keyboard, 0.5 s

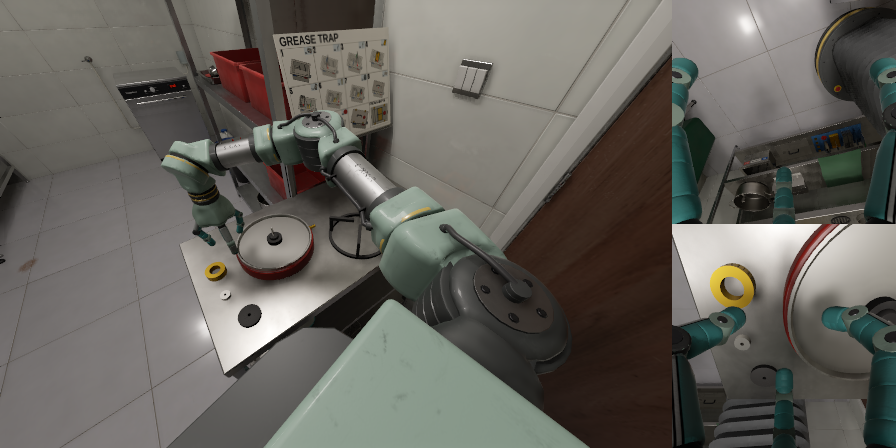R -300 476 415, 0 100 0, 99 0 13, 72, tips 0 -44 147, 38 22 147, -38 22 146. L -501 328 -62, 0 100 0, 69 0 73, 142, tips 0 82 147, 71 -41 147, -71 -41 147. Base. Head -47 45. Camera 599, 0 70 71, 100 0 0

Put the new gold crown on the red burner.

R> a46 f49 s19
